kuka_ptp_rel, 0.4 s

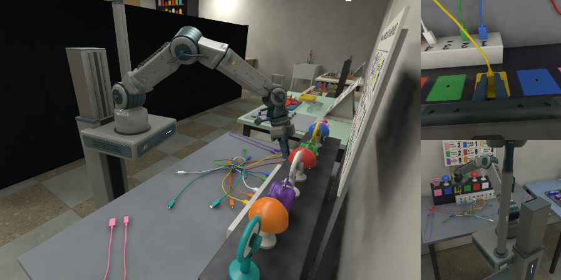R joints 13 51 31 79 -48 42 49, 748 38 141, 36 -9 -93, 22 98 -1, 12. Torso joints 544. Camera 729 -752 526, -32 85 -42, 93 37 4

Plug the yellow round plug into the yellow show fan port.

PTP_REL {A1 0.04, A2 -1.16, A3 -0.35, A4 1.99, A5 -0.11, A6 -0.90, A7 0.92}
GRIP(0.1)
